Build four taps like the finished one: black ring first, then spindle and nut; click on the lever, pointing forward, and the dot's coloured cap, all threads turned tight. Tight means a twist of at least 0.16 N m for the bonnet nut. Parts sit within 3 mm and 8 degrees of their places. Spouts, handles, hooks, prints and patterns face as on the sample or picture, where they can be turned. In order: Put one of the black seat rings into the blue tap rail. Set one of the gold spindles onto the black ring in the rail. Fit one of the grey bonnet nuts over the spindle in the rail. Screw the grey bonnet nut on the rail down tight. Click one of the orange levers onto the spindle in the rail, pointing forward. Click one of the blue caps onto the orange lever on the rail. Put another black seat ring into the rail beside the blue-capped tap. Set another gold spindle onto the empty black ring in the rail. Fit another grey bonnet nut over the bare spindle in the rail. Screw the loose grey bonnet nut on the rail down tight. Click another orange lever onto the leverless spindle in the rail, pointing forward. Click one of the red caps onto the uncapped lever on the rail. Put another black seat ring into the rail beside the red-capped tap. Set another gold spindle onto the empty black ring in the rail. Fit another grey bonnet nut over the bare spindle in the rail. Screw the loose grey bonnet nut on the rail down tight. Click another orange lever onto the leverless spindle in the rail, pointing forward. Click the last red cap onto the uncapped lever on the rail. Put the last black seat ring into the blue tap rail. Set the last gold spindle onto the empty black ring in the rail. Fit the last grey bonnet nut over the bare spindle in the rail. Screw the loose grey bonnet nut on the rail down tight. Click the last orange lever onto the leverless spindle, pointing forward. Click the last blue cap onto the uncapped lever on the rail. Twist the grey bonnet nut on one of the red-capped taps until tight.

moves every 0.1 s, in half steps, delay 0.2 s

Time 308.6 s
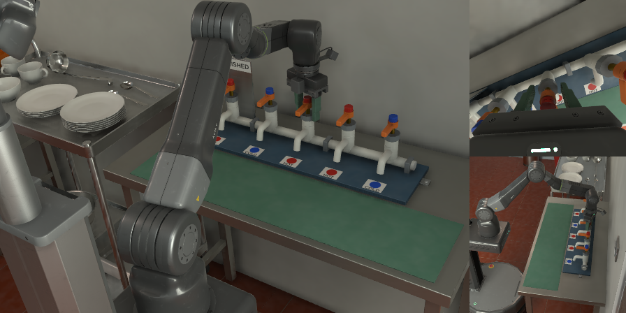C533 R534701594500600500562500422044e486606524

hold
R500498497500500500494
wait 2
R500498497500480500500
R500498497500454500500
R500498497500426500500
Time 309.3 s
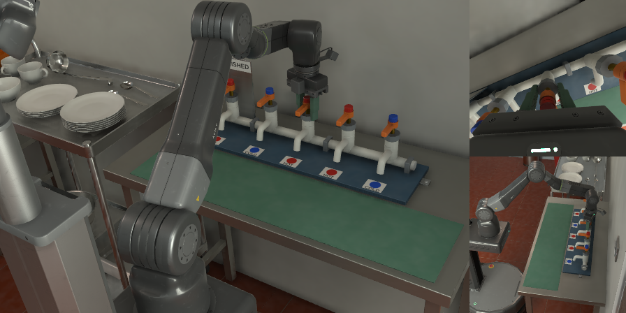C533 R534701595500600500566500425039e486606524

R500498497501406501500
R499498499501402501500
R499498499500412500513
R499498499500440500500
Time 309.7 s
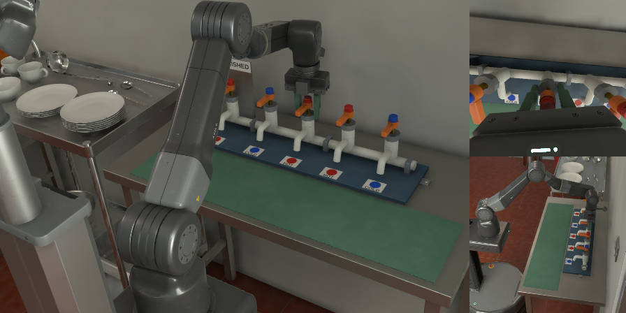C533 R534701594500600500597500477039e486606524

R500498497501468501500
hold
R500498497500496500500
hold
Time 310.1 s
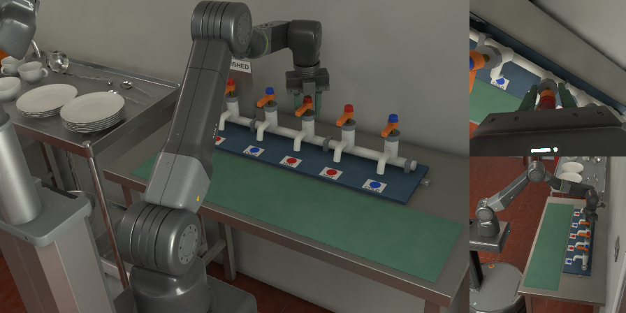C533 R534701594500600500600500505052e486606524

hold
R499498499
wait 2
R499498499500528500500
R499498499500560500500
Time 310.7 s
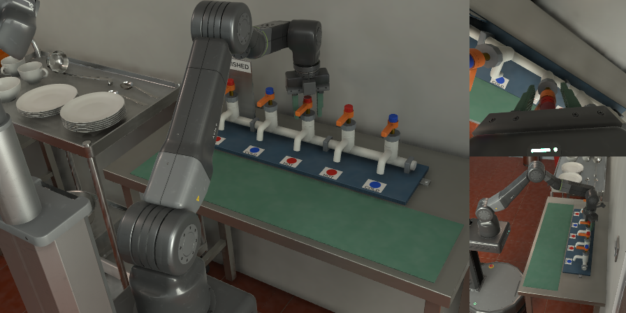C533 R534701594500600500600500506052e486606524

R500498497500578500500
R500498497500586500500
R500498497500590500500
R499498499500588500500
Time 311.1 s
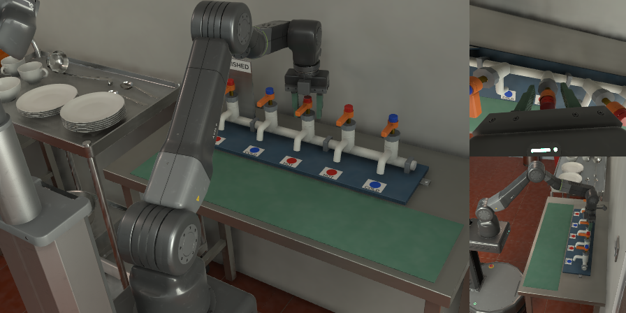C533 R534701594500600500589500455052e486606524

R499498499500584500500
R499498499500574500481
R500500497501550499500
R500500497501526499500
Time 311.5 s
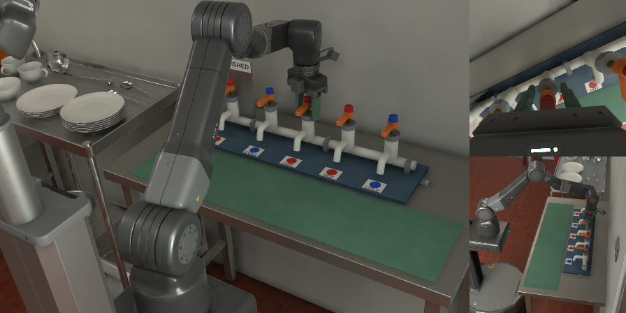C533 R534701594500600500548500412052e486606524

R499498499500510500500
hold
hold
hold
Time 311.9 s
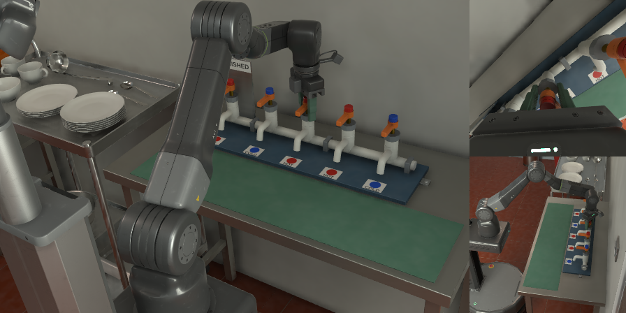C533 R534701595500600500537500407038e486606524

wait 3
R500496497
hold
hold
R500496497500464500500
R500496497500426500500
R500496497500402500500
R500496497500396500500
R500496497500396500500
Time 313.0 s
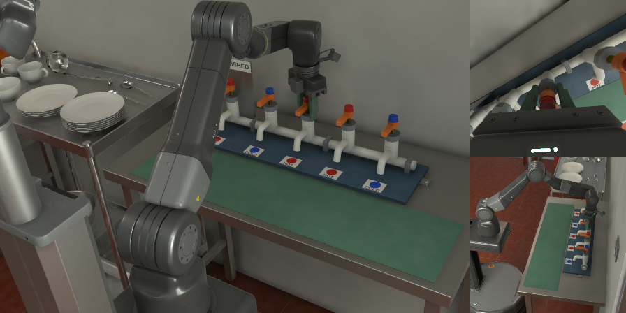C533 R534701594500600500567500425038e486606524

R500496497500406500500
R500496497500436500500
R500496497500466500500
hold
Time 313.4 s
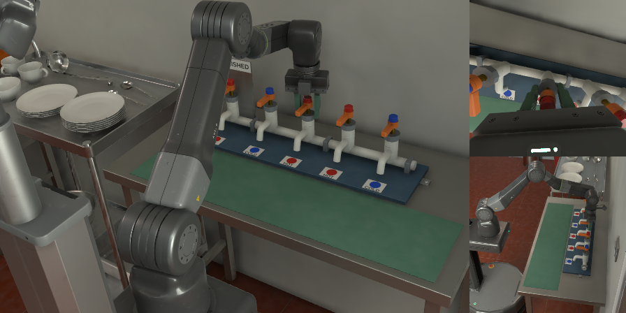C533 R534701594500600500599500486038e486606524

hold
hold
R500496497500526500500
R500496497500552500500
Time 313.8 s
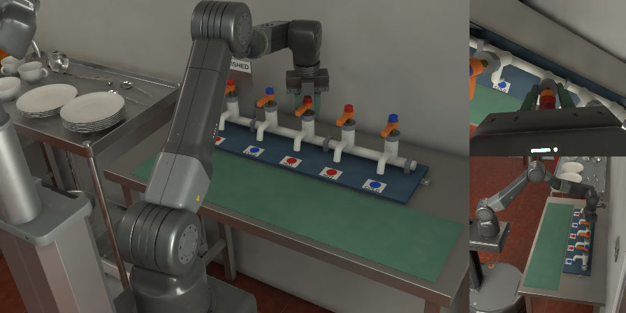C533 R534701594500600500600500495038e486606524

R500496497500564500500
R500496497500562500514
R500496497500544500500
R500496497500524500500
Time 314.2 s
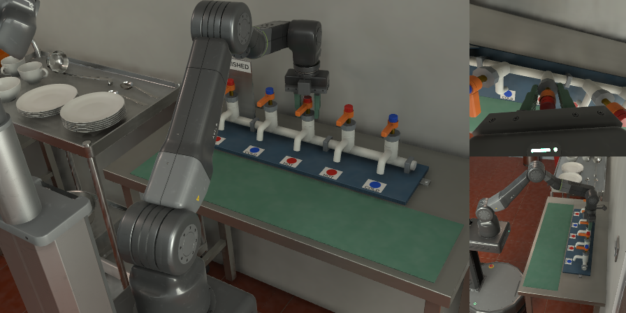C533 R534701594500600500590500455038e486606524

hold
hold
hold
hold
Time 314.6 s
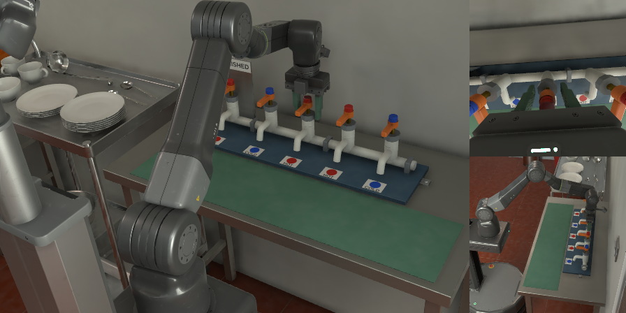C533 R534701594500600500584500446052e486606523

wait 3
R499498499500470500500
R499498499500438500500
R500498497500424500500
R500498497500426500481
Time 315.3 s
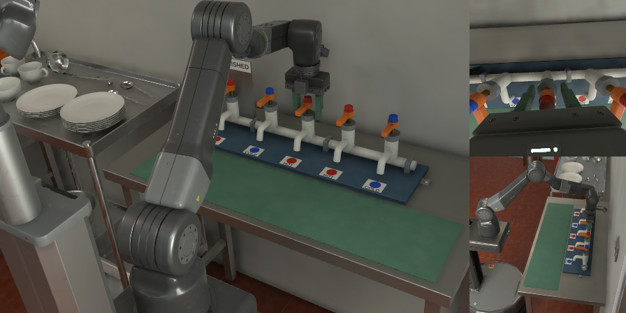C533 R534701594500600500591500459052e486606524

R500498497500446500500
R499498499500472500500
R499498499500490500500
hold
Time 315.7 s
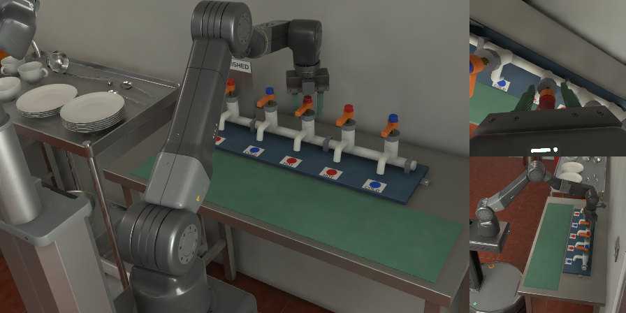C533 R534701594500600500600500503052e486606524

hold
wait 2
R500498497500512500500
R500498497500528500500
R500498500500542500500
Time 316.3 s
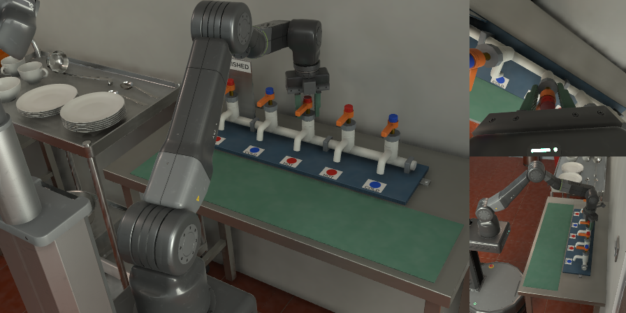C533 R534701594500600499600500503038e486606524

R500500500500548500500
R500500500501540499500
R501498499501528499500
R501498499501522499500
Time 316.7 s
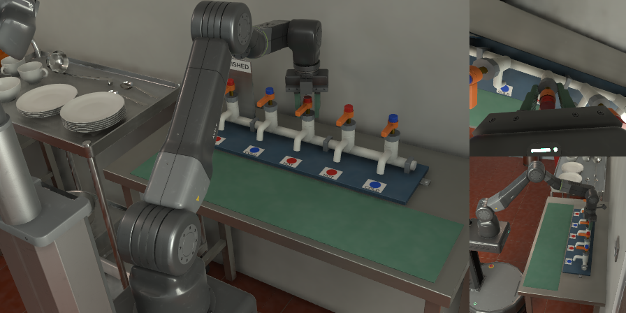C533 R534701594500600499597500476038e486606524

R501498499501520499500
R501498499500520500500
R501500499500522500500
R501500499501536499500
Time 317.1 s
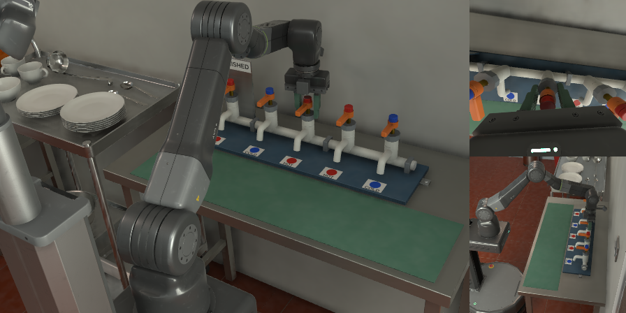C533 R534701594500600499591500459038e486606524

R501500499501552499500
R501500499501558499500
R500498497500498500500
hold
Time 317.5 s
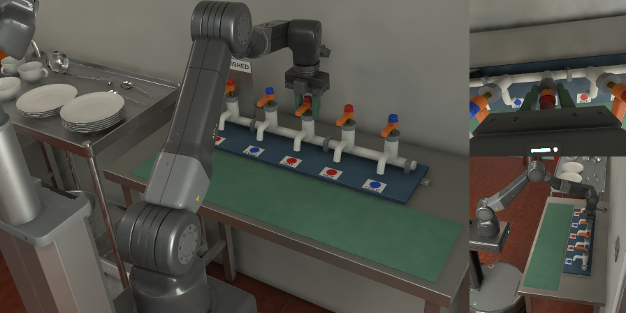C533 R534701595500600500577500436040e486606524

hold
hold
hold
R500498497500516500500
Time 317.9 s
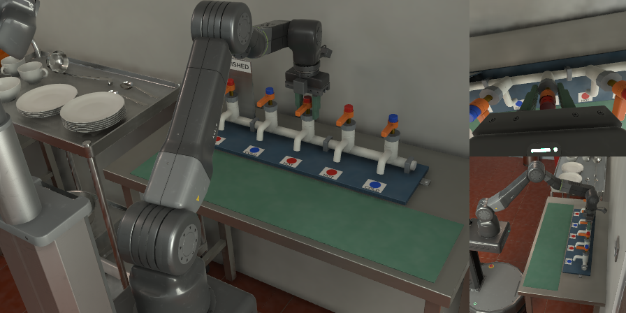C533 R534701595500600500580500440038e486606524

R500498497500534500500
R500498497500542500500
R500498497500540500500
R500498497500528500504
hold
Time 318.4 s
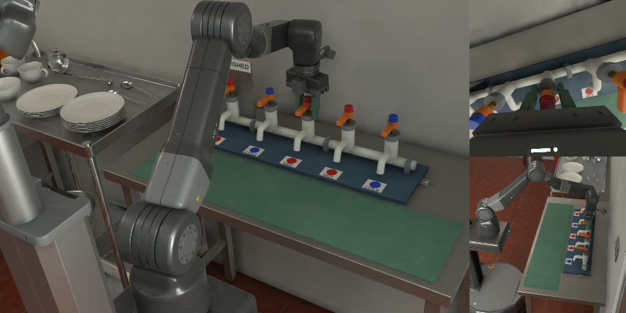C533 R534701594500600500566500425040e486606524

hold
hold
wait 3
R500498497500514500490
R500498497500526500500
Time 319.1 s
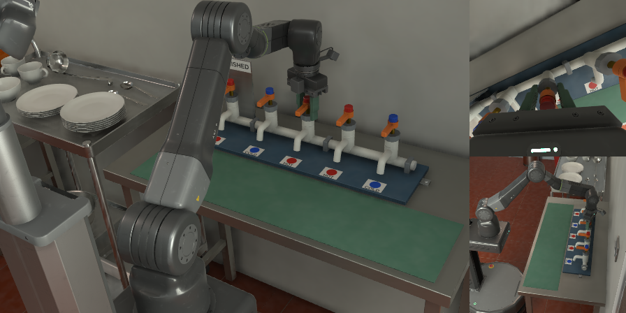C533 R534701594500600500560500420039e486606524

R500498497501520499500
hold
R500498497500504500500
hold
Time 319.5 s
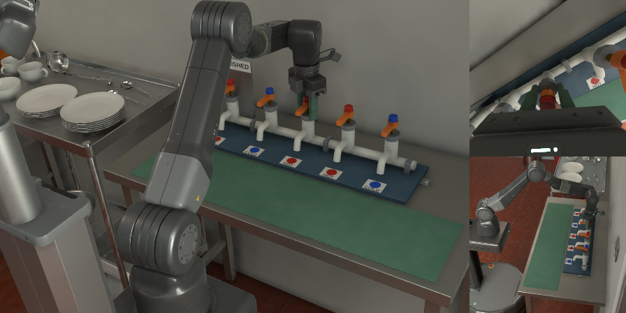C533 R534701594500600501550500414039e486605523

hold
hold
R500498497500500500514
hold
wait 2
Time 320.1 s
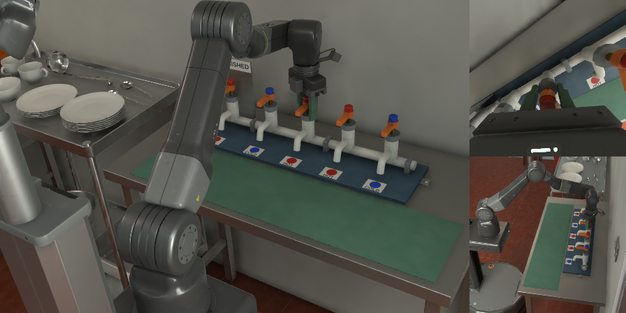C533 R534701594500600500550500413051e486606524

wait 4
R499500499
hold
hold
hold
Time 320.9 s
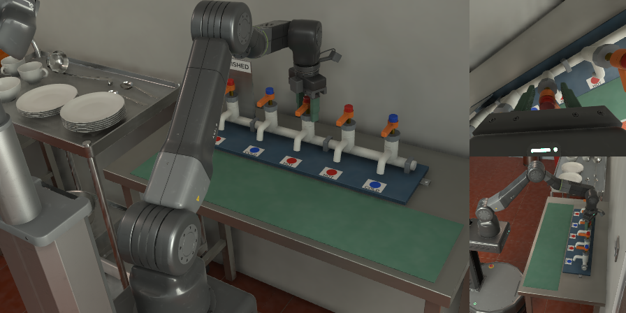C533 R534701594500600500550500413053e486606524

R500478500
R500452500
R500420497
R496402493
R486398477499490499500
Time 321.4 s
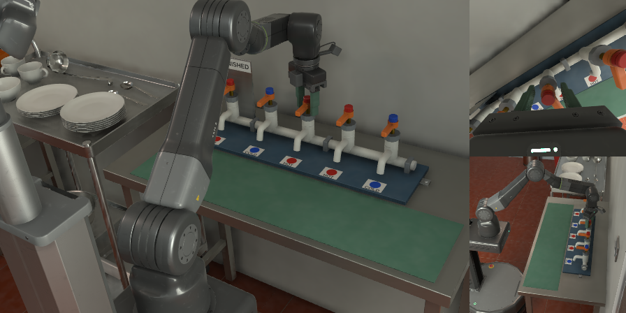C533 R534692595500600500550500413053e485603521

R471406458499476499508
R457418438500464500500
R450430426500458500500
R453442428500458500500
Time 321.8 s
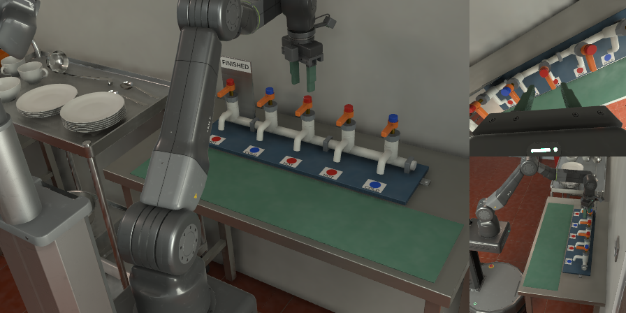C533 R528672587500600500562500422053e479591511

R459452440500464500500
R470466457499474501500
R481478471499484501500
R489488483499490501500
